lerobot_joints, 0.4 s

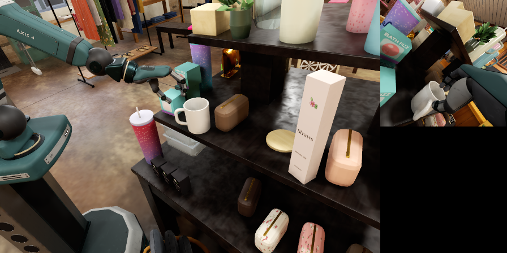R joints 1 6 122 -8 -4, 624 5 132, 41 -4 -91, 91 4 41, 36, tips 15 20 125, 21 71 126, 4 71 126. Torso joints 602. Camera 687 -625 474, -4 80 -60, 99 -5 -13
{"j1.pos": 0.8, "j2.pos": 5.5, "j3.pos": 121.5, "j4.pos": -8.5, "j5.pos": -3.6, "grip.pos": 37, "thumb_x.pos": 15.1, "thumb_y.pos": 20.2, "thumb_z.pos": 124.6, "index_x.pos": 20.6, "index_y.pos": 71.2, "index_z.pos": 125.7, "middle_x.pos": 4.2, "middle_y.pos": 71.2, "middle_z.pos": 125.7, "t1.pos": 601.8}

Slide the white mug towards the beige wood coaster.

{"j1.pos": 2.4, "j2.pos": 3.6, "j3.pos": 128.7, "j4.pos": -18.2, "j5.pos": 12.3, "grip.pos": 25, "thumb_x.pos": 15.6, "thumb_y.pos": 26.2, "thumb_z.pos": 123.1, "index_x.pos": 20.6, "index_y.pos": 67.1, "index_z.pos": 124.3, "middle_x.pos": 4.3, "middle_y.pos": 68.7, "middle_z.pos": 124.9, "t1.pos": 601.8}
